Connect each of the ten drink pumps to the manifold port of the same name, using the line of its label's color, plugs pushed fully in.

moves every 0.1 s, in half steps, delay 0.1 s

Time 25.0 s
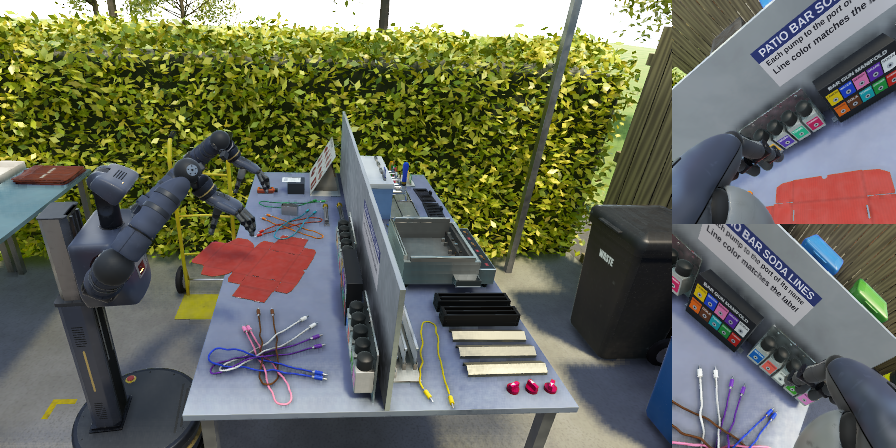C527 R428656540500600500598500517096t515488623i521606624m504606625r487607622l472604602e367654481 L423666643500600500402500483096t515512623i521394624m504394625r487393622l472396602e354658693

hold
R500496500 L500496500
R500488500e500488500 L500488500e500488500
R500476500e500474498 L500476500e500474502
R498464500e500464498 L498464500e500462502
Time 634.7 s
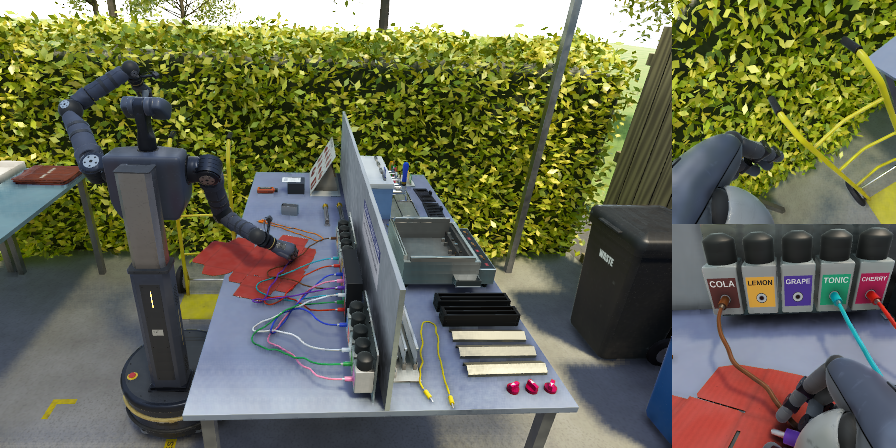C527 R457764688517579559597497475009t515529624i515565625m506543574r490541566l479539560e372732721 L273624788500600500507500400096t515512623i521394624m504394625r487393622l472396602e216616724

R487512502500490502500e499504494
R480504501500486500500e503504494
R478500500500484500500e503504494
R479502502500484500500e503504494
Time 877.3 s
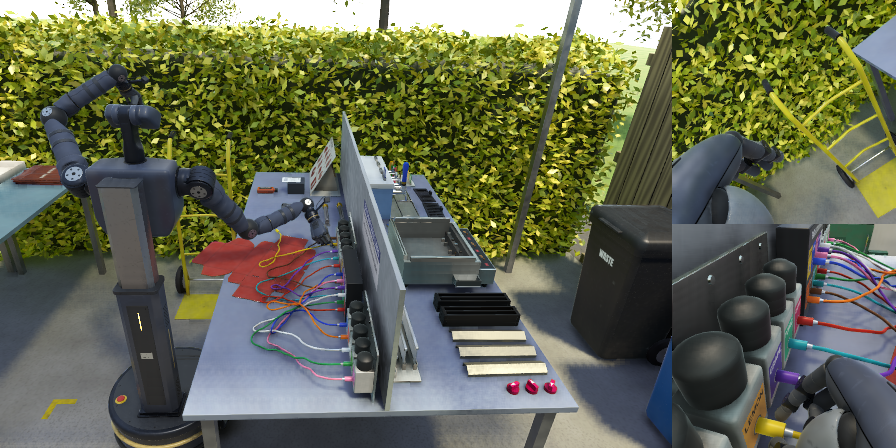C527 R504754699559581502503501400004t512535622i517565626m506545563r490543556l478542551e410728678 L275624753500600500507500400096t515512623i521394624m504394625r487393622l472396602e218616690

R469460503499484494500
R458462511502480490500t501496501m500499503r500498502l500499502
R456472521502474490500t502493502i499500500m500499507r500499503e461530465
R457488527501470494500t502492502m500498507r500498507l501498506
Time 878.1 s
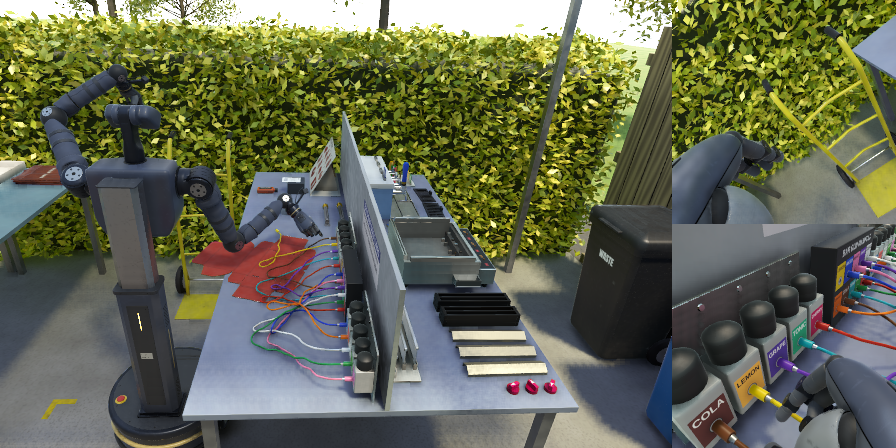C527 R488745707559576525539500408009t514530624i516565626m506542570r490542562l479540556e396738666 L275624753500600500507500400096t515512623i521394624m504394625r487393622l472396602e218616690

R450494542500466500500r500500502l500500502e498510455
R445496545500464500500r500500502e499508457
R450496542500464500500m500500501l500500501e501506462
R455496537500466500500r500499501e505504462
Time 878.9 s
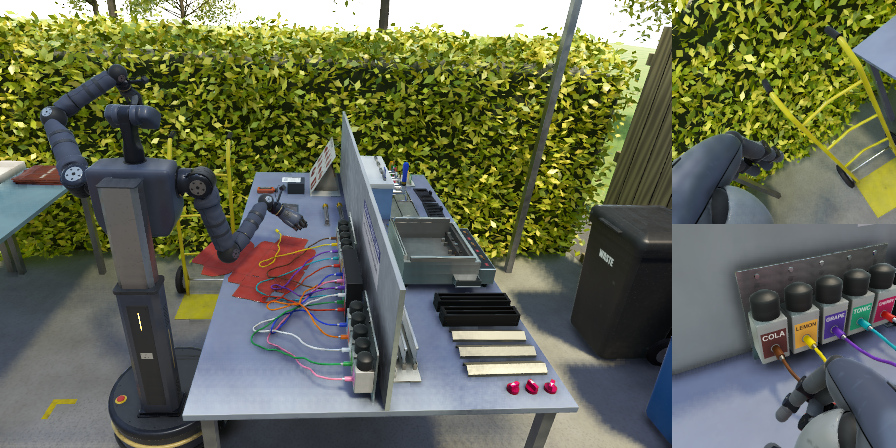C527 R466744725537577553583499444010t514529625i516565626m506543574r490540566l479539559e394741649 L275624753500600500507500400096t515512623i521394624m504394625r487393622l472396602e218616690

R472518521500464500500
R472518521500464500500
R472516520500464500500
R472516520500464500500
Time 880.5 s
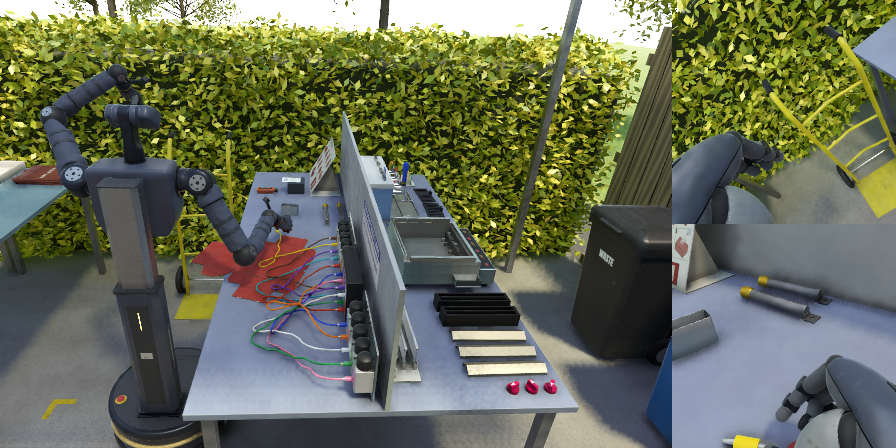C527 R438759745470577556588500547010t515529625i516565626m506543574r490540566l479539559e417730626 L275624753500600500507500400096t515512623i521394624m504394625r487393622l472396602e218616690

R485508514494484497500
hold
R498500500
hold
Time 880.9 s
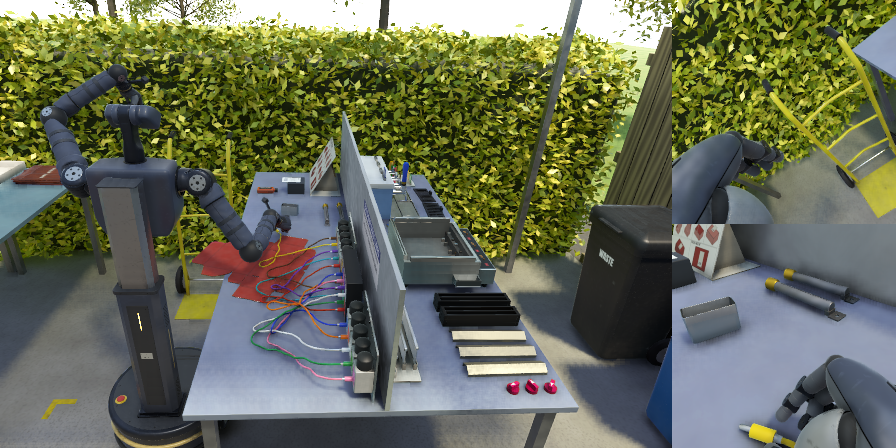C527 R435761748466579551583500556010t515529625i516565626m506543574r490540566l479539559e423726629 L275624753500600500507500400096t515512623i521394624m504394625r487393622l472396602e218616690

hold
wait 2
R498500502
hold
hold
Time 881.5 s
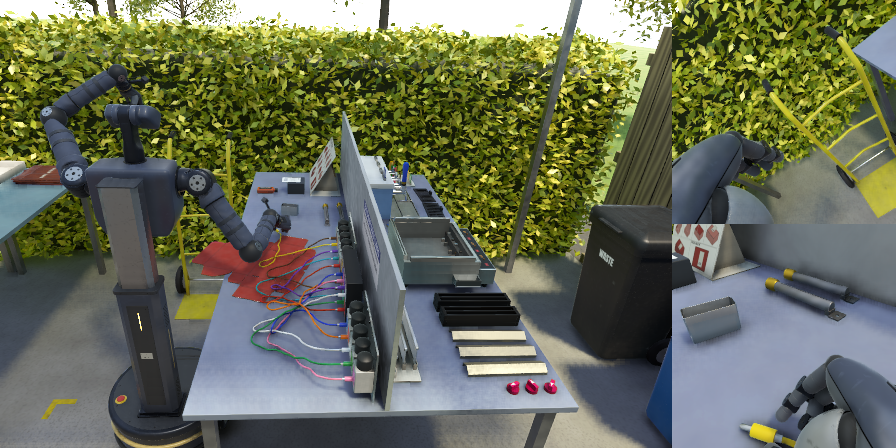C527 R435761748466579551583500556010t515529625i516565626m506543574r490540566l479539559e422727629 L275624753500600500507500400096t515512623i521394624m504394625r487393622l472396602e218616690

hold
Re487510502
Re458530507
R500498500e434544515
Re425546523
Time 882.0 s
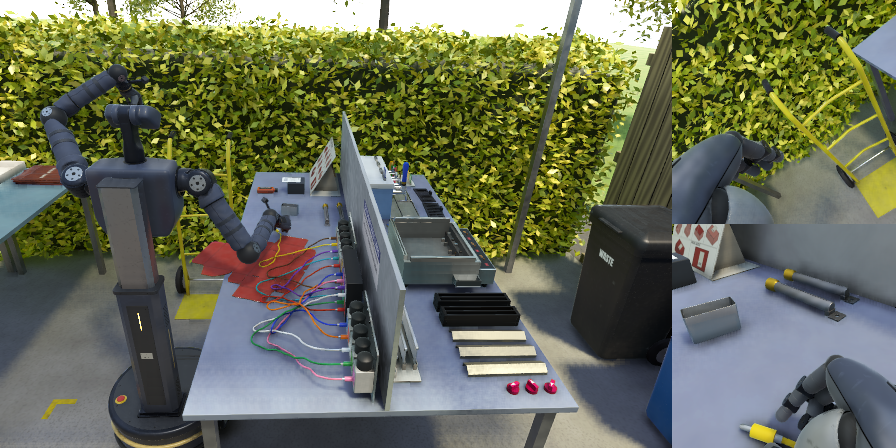C527 R435761748466579551583500556010t515529625i516565626m506543574r490540566l479539559e418730629 L275624753500600500507500400096t515512623i521394624m504394625r487393622l472396602e218616690

R500500500e422542529
Re421536535
Re422532541
Re421526547
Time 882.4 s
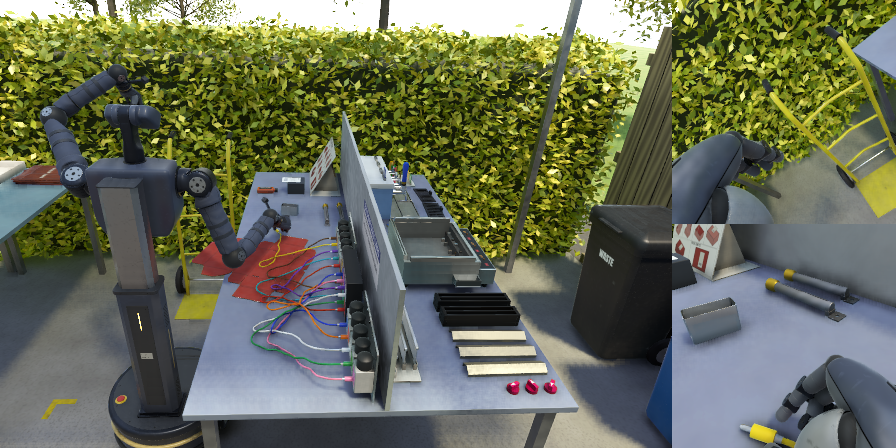C527 R435761748466579551583500556010t515529625i516565626m506543574r490540566l479539559e401739635 L275624753500600500507500400096t515512623i521394624m504394625r487393622l472396602e218616690

Re429518546
Re458508529
hold
hold
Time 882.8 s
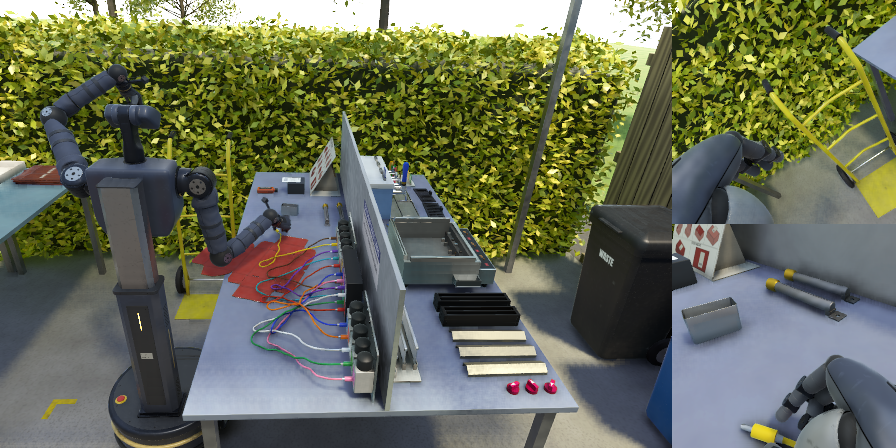C527 R435761748466579551583500556010t515529625i516565626m506543574r490540566l479539559e387743644 L275624753500600500507500400096t515512623i521394624m504394625r487393622l472396602e218616690

R498510510502504498500e502500498
R496520522503506496500e505500497
R497524516503506496500e507498493
R499524506e510498488
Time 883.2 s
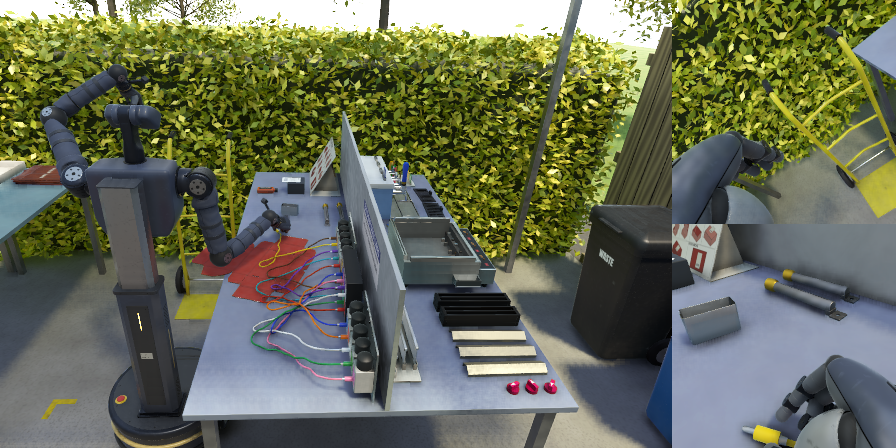C527 R434763750468579553584498554010t515529625i516565626m506543574r490540566l479539559e388743644 L275624753500600500507500400096t515512623i521394624m504394625r487393622l472396602e218616690

R500522500e512498488
R500518498e512498490
R500510498
hold
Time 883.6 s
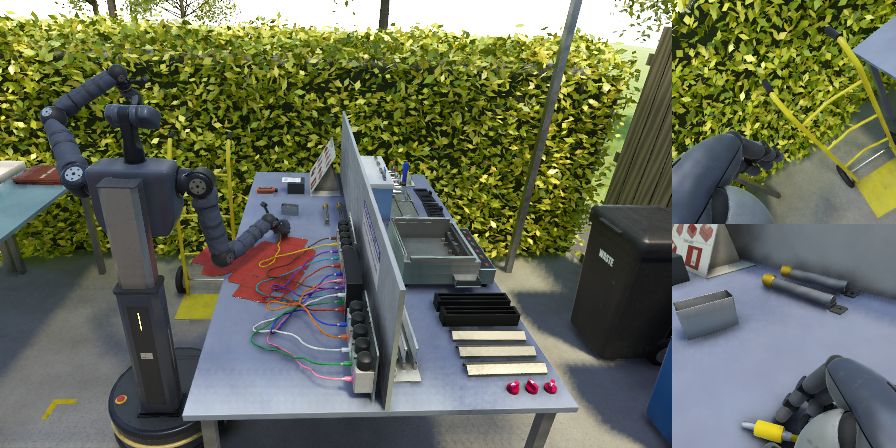C527 R434768751469578554585497552010t515529625i516565626m506543574r490540566l479539559e390742642 L275624753500600500507500400096t515512623i521394624m504394625r487393622l472396602e218616690

hold
R500506502t498499500
Rt498504500i500495500
Rt499505500i500494500e507498495
R500508502i500494500
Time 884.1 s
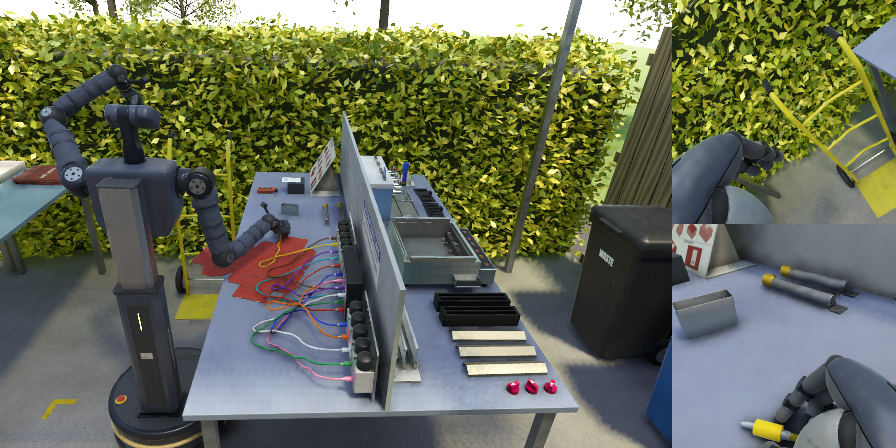C527 R434768751469578554585497552010t516529624i516565626m506543574r490540566l479539559e391742641 L275624753500600500507500400096t515512623i521394624m504394625r487393622l472396602e218616690

Rt498505500i500494500
Rt497503500i500497500
R500508500t499513496i502487495m500500498r500500499l500500499
Rt501525489i505475488m500500497r500500497l500500497
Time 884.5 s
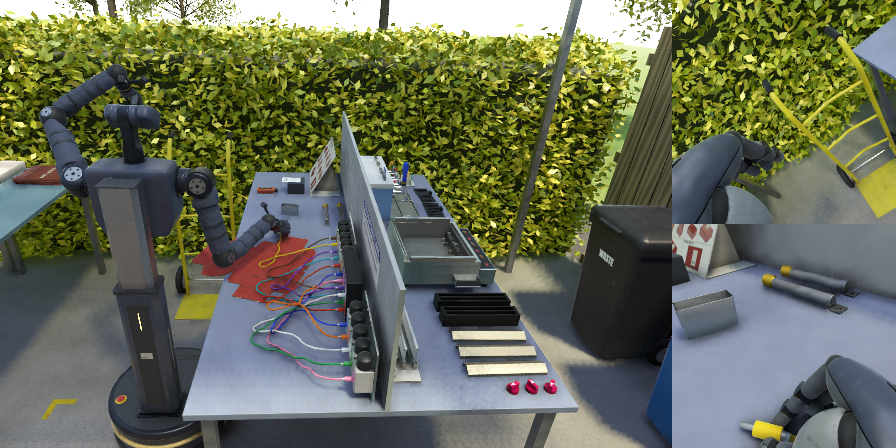C527 R434768751469578554585497552003t517533625i516559626m506543574r490540566l479539559e392742641 L275624753500600500507500400096t515512623i521394624m504394625r487393622l472396602e218616690

R500506500t502535482i507467481m500500497l501500497
R502502500i507469482m500500497r500500497e513498494
R502498500i507468482m500500497r500500497l501501497e520496489
Rm500500497
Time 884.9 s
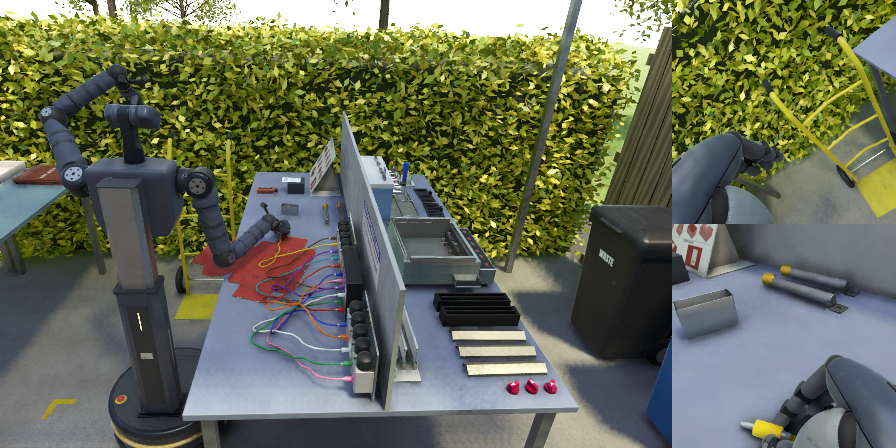C527 R434768751469578554585497552000t518535624i516557625m506544571r490540563l479539557e393742640 L275624753500600500507500400096t515512623i521394624m504394625r487393622l472396602e218616690

R500498498t500526489i505473487m500500497r500500497
Rt499518493i503481492m500500497r500500497l500500498
Rt499515495i503484494m500500497l500500498
Rm500500497r500501497l500500498
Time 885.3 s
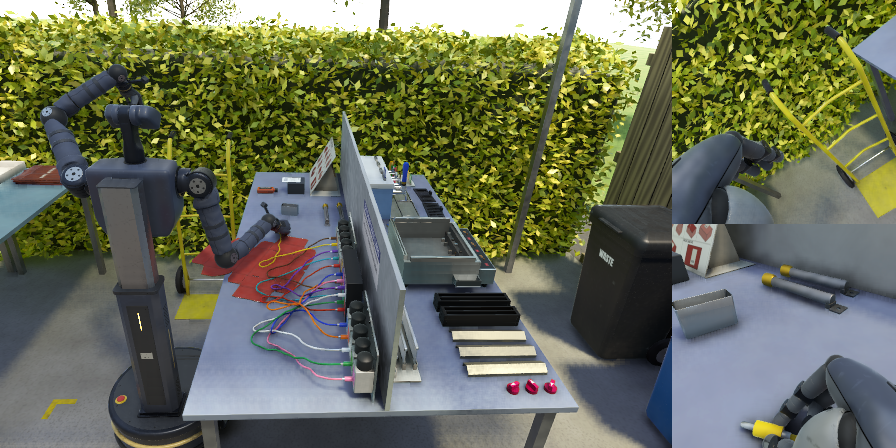C527 R434768751469579554585497552000t517535624i516557625m507544568r490540560l479540554e394742639 L275624753500600500507500400096t515512623i521394624m504394625r487393622l472396602e218616690

Rm500500497l500501498
R502496500
R507482495502506502500e509496493
R514464488503512507500t502517494m500501498r499501499l500501500e514494488
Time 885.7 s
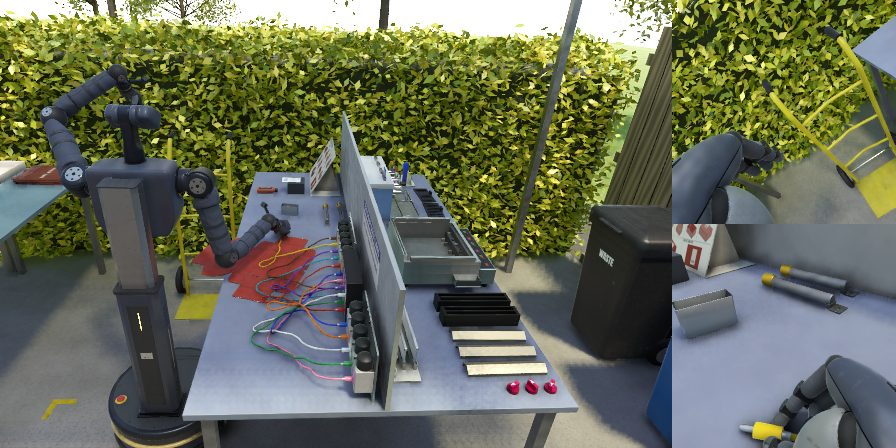C527 R434768750469579554585497552001t516534624i517557626m507544564r490541557l479540551e394741639 L275624753500600500507500400096t515512623i521394624m504394625r487393622l472396602e218616690

R519452483503522507500e503498492
R524446480501532504500e496502497
R524444478500536502500r500502499e502500498
R524442480500536500500t503518494i502482493e501500506
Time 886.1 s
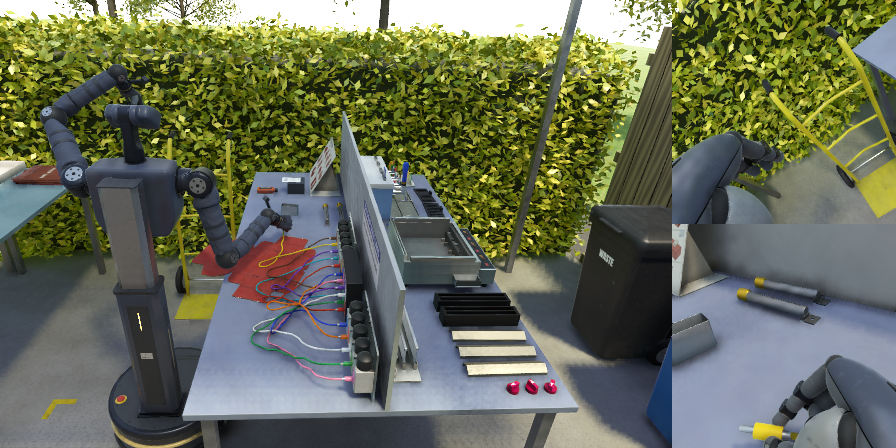C527 R438759748474577559591500541002t516534624i517557626m507545562r490542556l478542551e395741638 L275624753500600500507500400096t515512623i521394624m504394625r487393622l472396602e218616690

R524440480500536500500t503522492i503479491e506498511
R522444477500536500500t504525490i504477489e505500517
R524452470500536500500t504528488i505474487e490504521
R525462462500536500500t505530486i506471485e496502511
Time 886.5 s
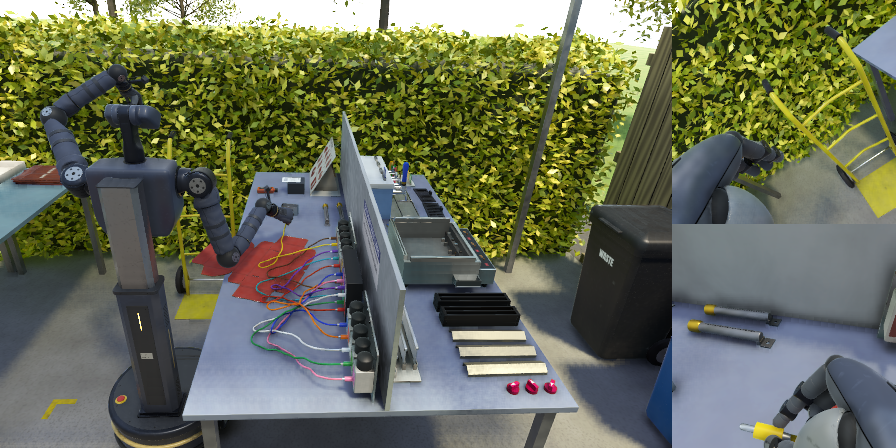C527 R445745743493576564599500510000t516535624i516556625m507545562r490543556l478542551e396741640 L275624753500600500507500400096t515512623i521394624m504394625r487393622l472396602e218616690

R526468456498536500500t505533483i506468482e508498499
R526470454498536500500e503500505
R527470452500536500500t505533484e491502515
R526470454500536500500e490504521
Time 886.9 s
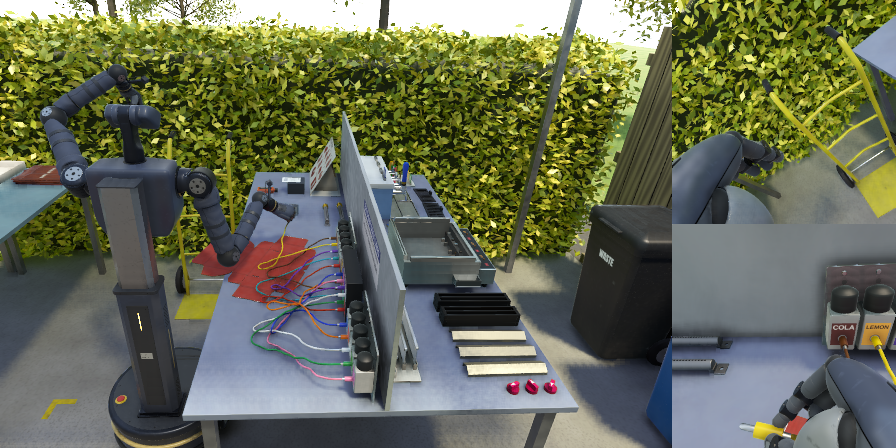C527 R452737733511577563598500482000t516537624i516556625m507545562r490543556l478542551e396741641 L275624753500600500507500400096t515512623i521394624m504394625r487393622l472396602e218616690

R526472454500536500500t505529486i506470484e494502525
R526470454498538500500t505532484i506468482e497500528
R526470454498538500500t505530486i506470485e503498529
R528470454500536500500t505533484i507468483
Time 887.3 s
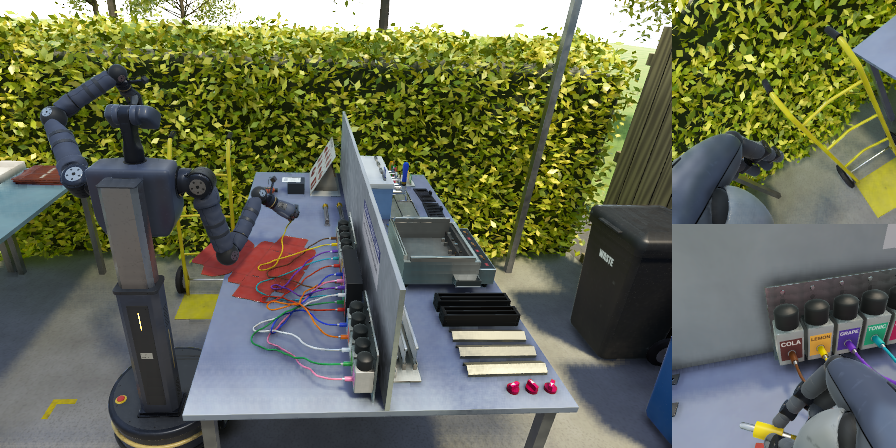C527 R458730722529576558589500455000t517536624i516556625m507545562r490543556l478542551e394741646 L275624753500600500507500400096t515512623i521394624m504394625r487393622l472396602e218616690

R528470456500536500500t504526489i505474488l500500499e502498537
R528470456500536500500t503518493i503481492m500501499r500500499l500501499e499496540
R527476450498536500500m500501500
R525480439498534500500t502515495i503484494e500498524
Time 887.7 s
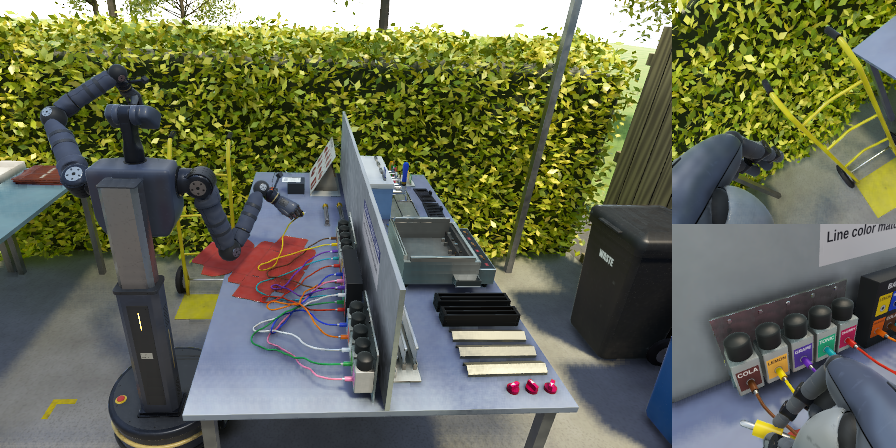C527 R465723712544576548574500432000t518536624i516557626m507545562r490543555l478542550e395741654 L275624753500600500507500400096t515512623i521394624m504394625r487393622l472396602e218616690

R521490427500528500500m500500501e481504513
R516502418500524500500r500500501
R515506413500522500500t501517494i503482493l500499501
R515506413500524500500t501516494i502484493
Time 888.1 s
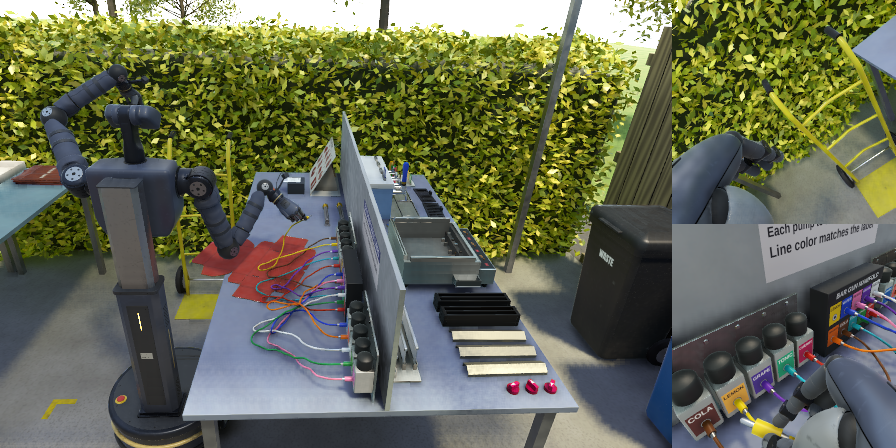C527 R471721696553576537557500418000t518536624i516557626m507546562r490543555l478543550e392741656 L275624753500600500507500400096t515512623i521394624m504394625r487393622l472396602e218616690

R515506415498526500500e497502473
R515508415498528500500i503484494l501500500e499502473
R515508415500530500500e499502480
R515506415500530500500e501500484
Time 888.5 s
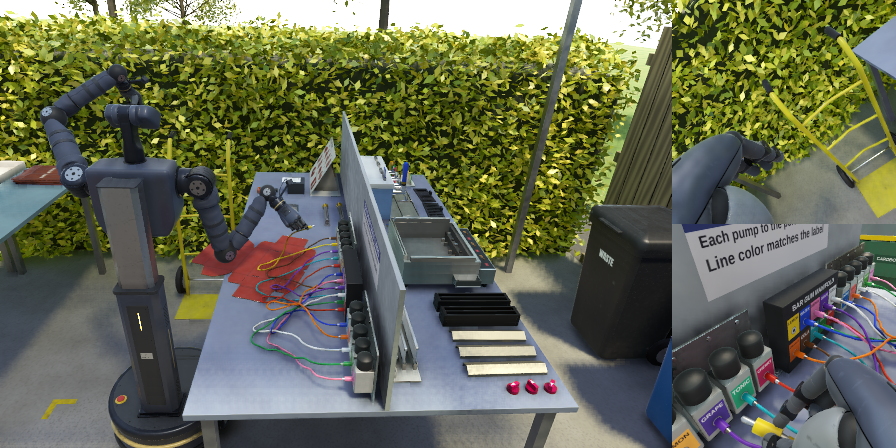C527 R475723676559576526540500408000t519536624i516557625m507546563r490543556l478542551e391742650 L275624753500600500507500400096t515512623i521394624m504394625r487393622l472396602e218616690

R515510415500526500500e499500480
R517514416498522500500e497502473
R518520418498516500500e493502468
R520528418500512500500e490500464
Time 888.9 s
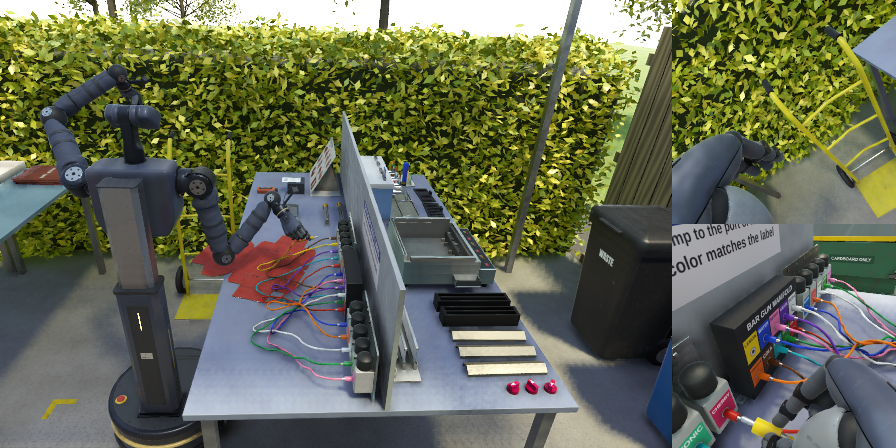C527 R478725659563576515522500403000t519536624i516557626m507546563r490543556l478542551e390742645 L275624753500600500507500400096t515512623i521394624m504394625r487393622l472396602e218616690

R522532419500512500500e488500465
R522530421500512502500t500517494i503482492e493498468
R526530421499510506500t500520492i503478490e505496470
R533528427499510508500t501523490i504475488e520494477
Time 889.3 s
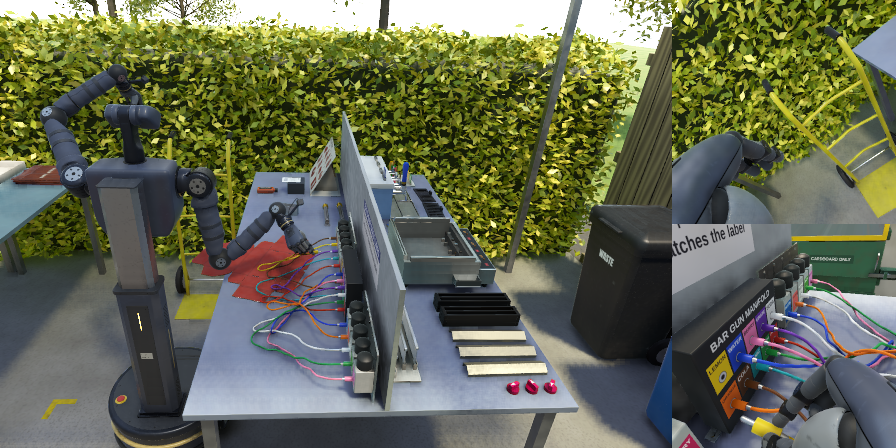C527 R484732638564577508512500401000t519536624i517557626m507546563r490543556l478542551e388742637 L275624753500600500507500400096t515512623i521394624m504394625r487393622l472396602e218616690

R552524444498510510500t500520492i502479490e545490488
R567522465498508512500t501524490i501475488e563484497
R566516483499504508500t502527488i505473486e560482502
R552510493499502504500t502530486i506471485e544486506
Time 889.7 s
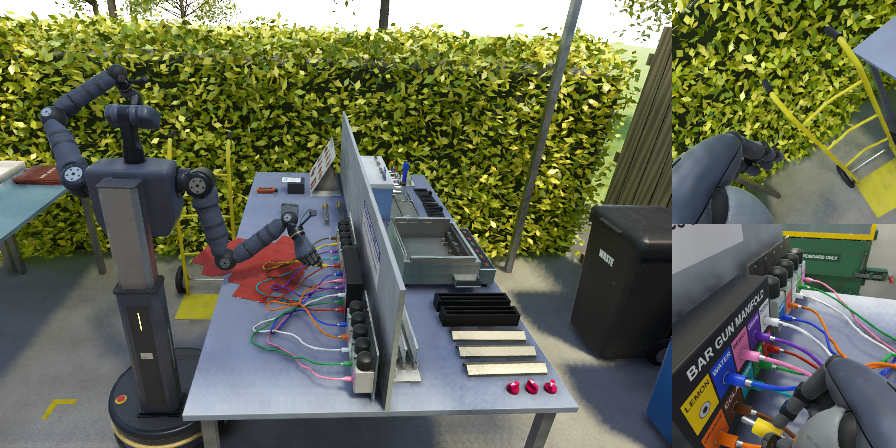C527 R494738626558582503505500400000t519536624i516556625m507546563r490543556l478542551e397740634 L275624753500600500507500400096t515512623i521394624m504394625r487393622l472396602e218616690

R529504499t502533484i507468482e524492504
Rt501530486i506471484
Rt500522491i504478490m500500499r500500499
Rt499514495i503485494l500500499
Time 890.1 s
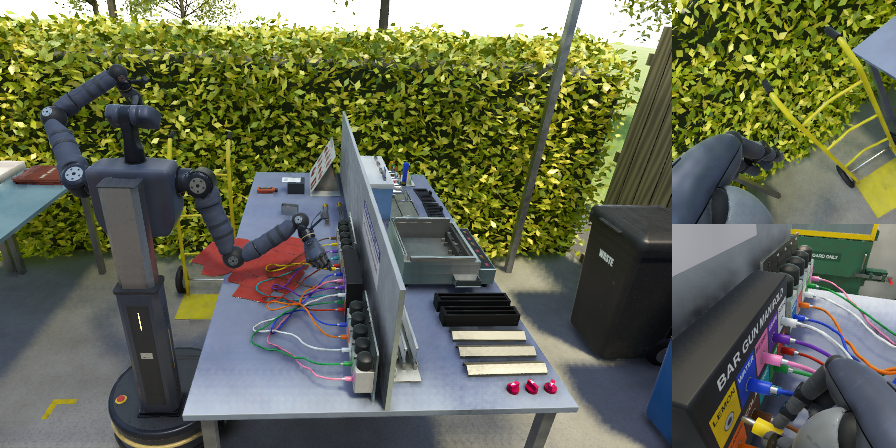C527 R502740625556583502504500400000t519537624i516556625m507546563r490543556l478542551e404738635 L275624753500600500507500400096t515512623i521394624m504394625r487393622l472396602e218616690

hold
R504500501500492500500
R506498501500484502500m500500501
R506496499502482502500
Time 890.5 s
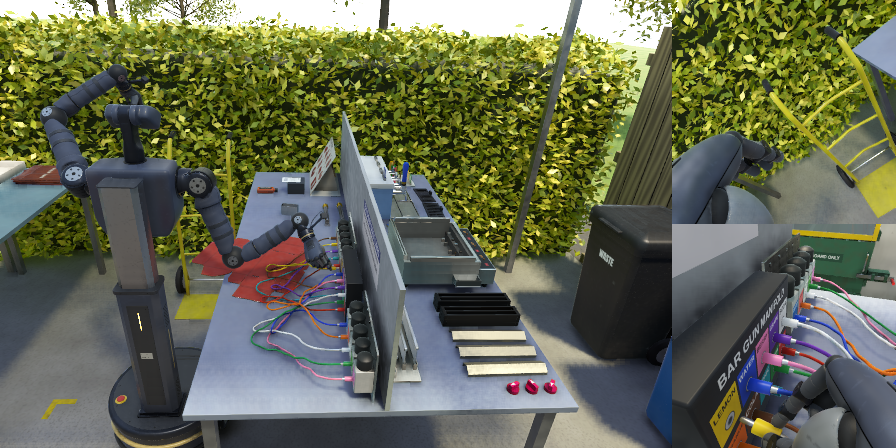C527 R502740625556583503506500400000t519536624i517556626m507546562r490543555l478542550e403738634 L275624753500600500507500400096t515512623i521394624m504394625r487393622l472396602e218616690

R504498499502482500500
R504500501500488500500
R502500500
hold
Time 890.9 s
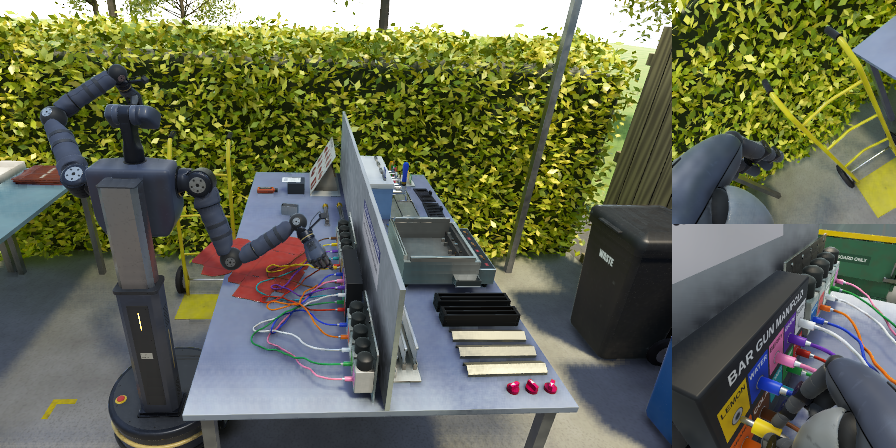C527 R503739625555583510518500402000t519536624i517556626m507546563r490543555l478542550e402738631 L275624753500600500507500400096t515512623i521394624m504394625r487393622l472396602e218616690

hold
R501500496
R505502495
R509504497
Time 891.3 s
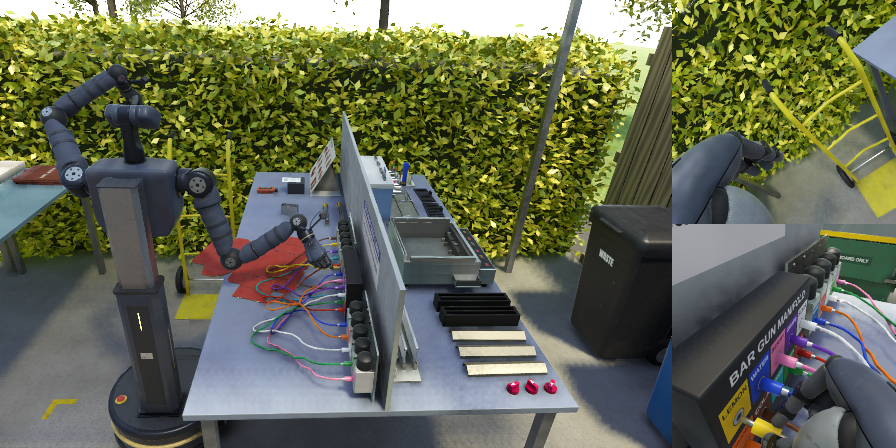C527 R504739625555583510518500402000t519536624i517556626m507546563r490543555l478542550e402738631 L275624753500600500507500400096t515512623i521394624m504394625r487393622l472396602e218616690

R512502500
R512500500
R510500502
R508498501t501517494i502482493r499500501l500500501
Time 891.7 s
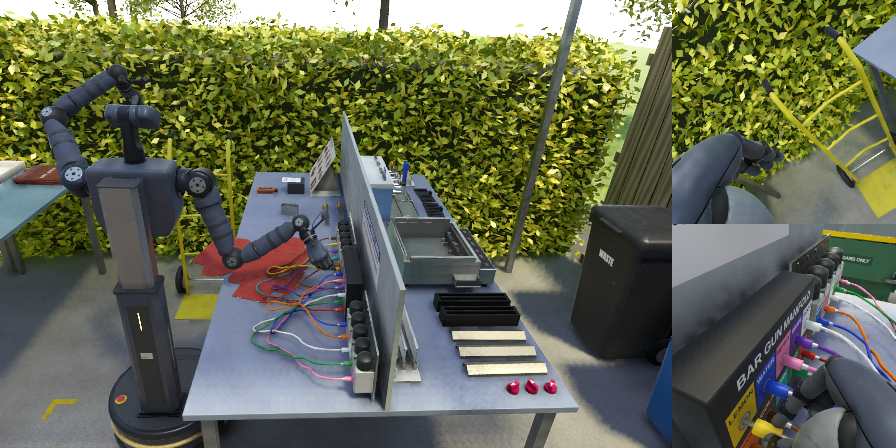C527 R506740625554583510518500402000t518536624i517556626m507546563r490543555l478542550e404737631 L275624753500600500507500400096t515512623i521394624m504394625r487393622l472396602e218616690

Rt502520492i503479491
R506500501t502524490i504476489
Rt503527488i505473487
Rt504531485i507469483
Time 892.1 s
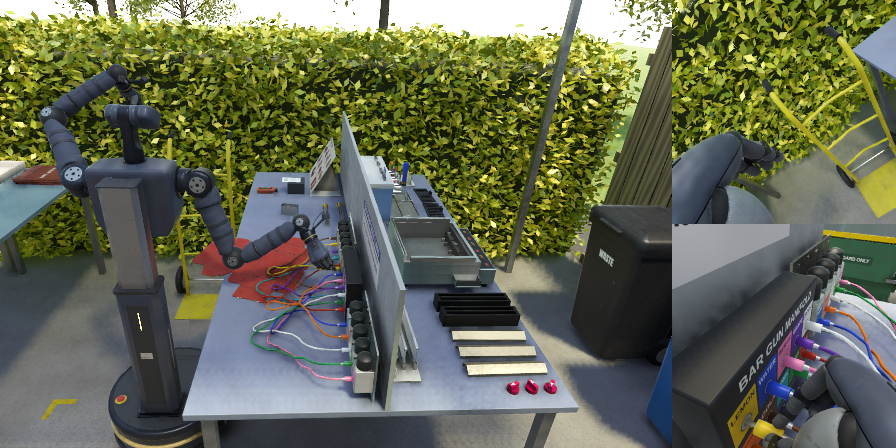C527 R506740625554583510518500402000t517536624i516556625m507546563r489543556l478542551e404737631 L275624753500600500507500400096t515512623i521394624m504394625r487393622l472396602e218616690

R506498503t504533484i507468482
R507498505t504528487i506472485l501500500
R509500506t500521490i504479489m500499501
R510500502t500522489i505478488
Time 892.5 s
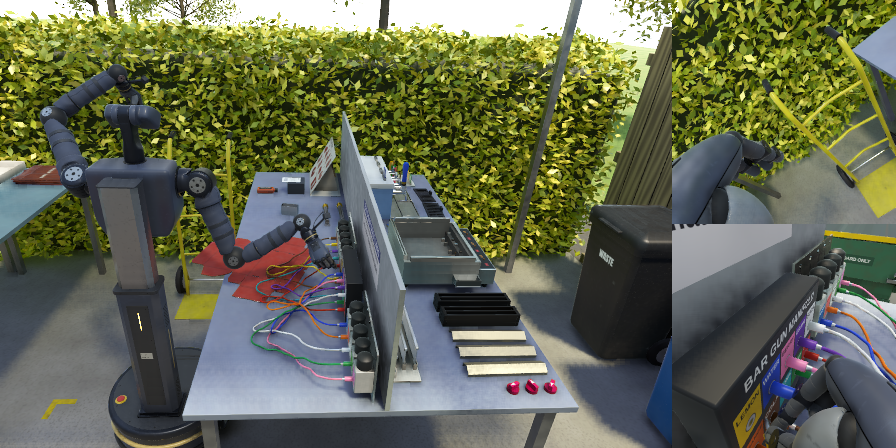C527 R507739626555583510518500402000t519542623i517550624m507546563r489543556l478542551e405737632 L275624753500600500507500400096t515512623i521394624m504394625r487393622l472396602e218616690

Rt496500502i499501502m499498512r501497510l501497509
Ri500500502
Rt498501502
Rt500509497i502489496m500501502r500500502l500500501
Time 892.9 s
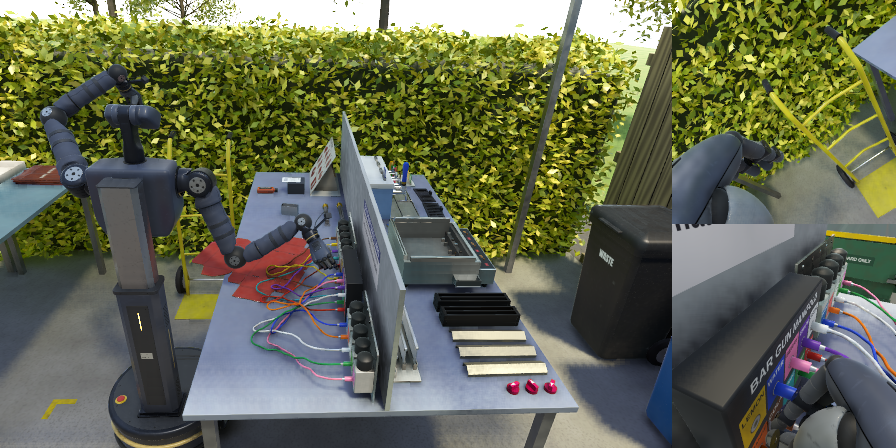C527 R508739626555583510518500402000t516540624i516553626m506543572r490540563l479539558e406737632 L275624753500600500507500400096t515512623i521394624m504394625r487393622l472396602e218616690

R498500502t501517493i503482493m500500498r500500499
R487496504501506496500t500509496i501490496m500500498e492504501
R472490507501514492500t499497499i499503499m501500500r499500500e483508507
R466488508501516492500t499487500i497516501m500500502r500500501l500500501
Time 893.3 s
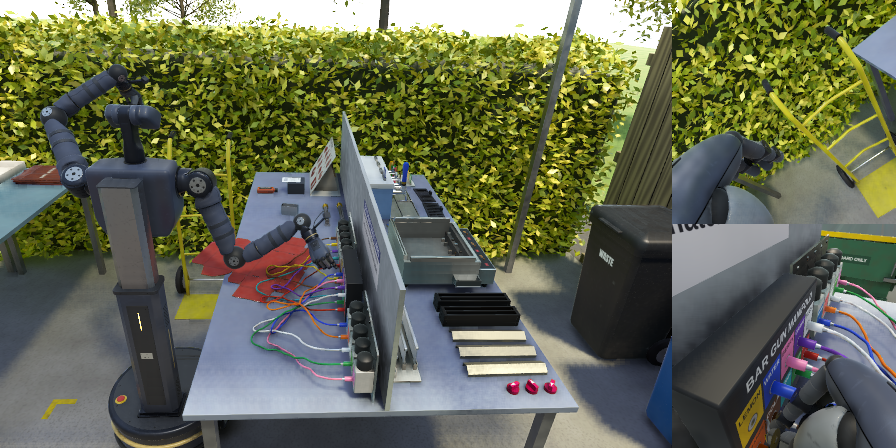C527 R506739626557582509515500401000t516541624i517551625m506543573r490540565l479539559e405737632 L275624753500600500507500400096t515512623i521394624m504394625r487393622l472396602e218616690

R470488509499514492500t499487500i498514500
R483494507499508494500
Rt500496500
R500500498
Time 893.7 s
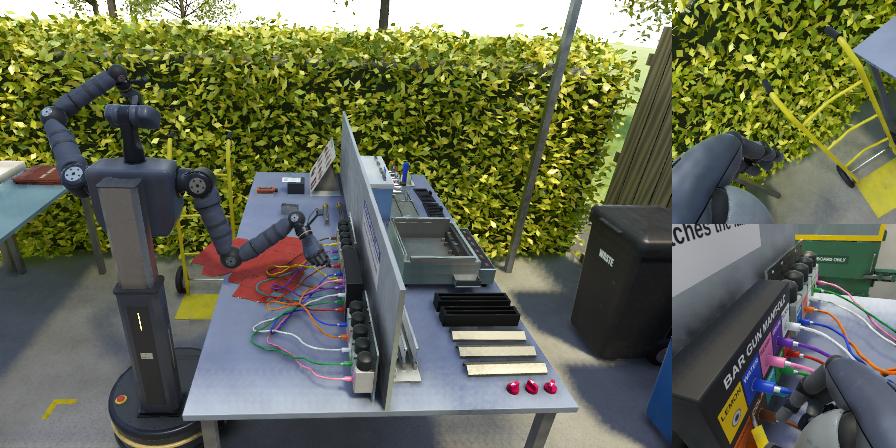C527 R501736628562579504507500400010t514528624i515564625m506544575r490540566l478539560e401739635 L275624753500600500507500400096t515512623i521394624m504394625r487393622l472396602e218616690

hold
hold
R500500500
R500502500500502500500
R499504504500510498500
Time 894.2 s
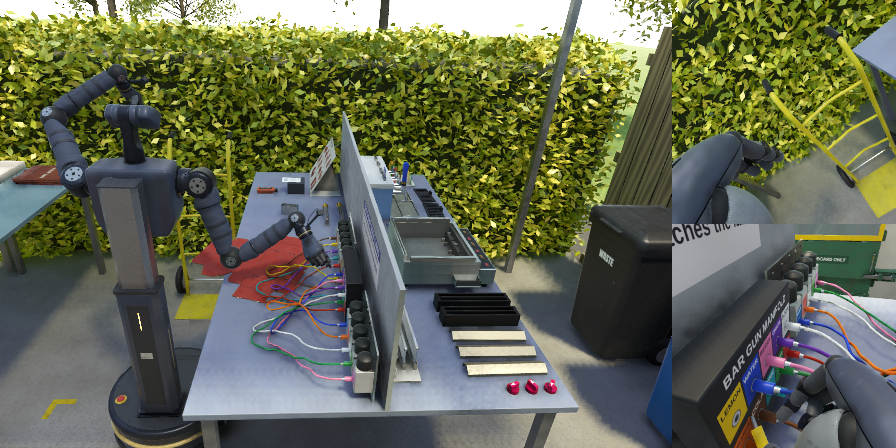C527 R501737627562579504506500400011t515528624i515565625m506544575r490540566l478539560e401739635 L275624753500600500507500400096t515512623i521394624m504394625r487393622l472396602e218616690

R497508508501518496500
R496512510499526494500
R496514511499532492500
R498516512499534492500
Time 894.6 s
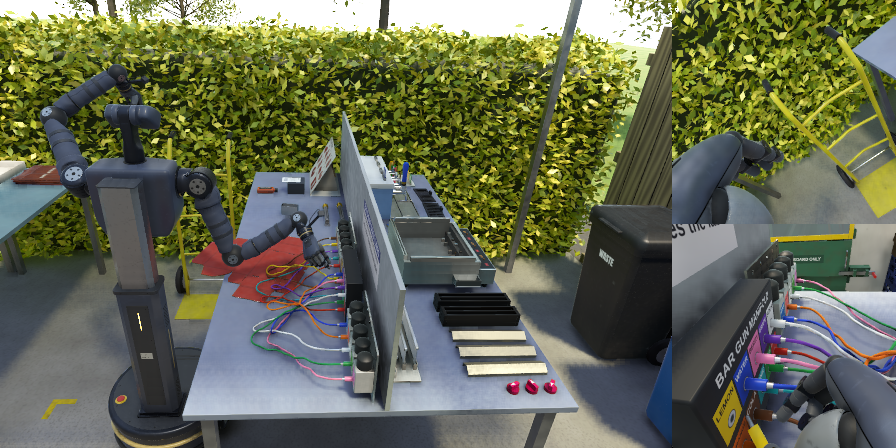C527 R501739629564576494490500400011t515528624i515565625m506544575r490540566l478539560e402739640 L275624753500600500507500400096t515512623i521394624m504394625r487393622l472396602e218616690

R498516512499534494500e517494533
R501518508497534491500
R507520505497534491500
R512524502497534493500
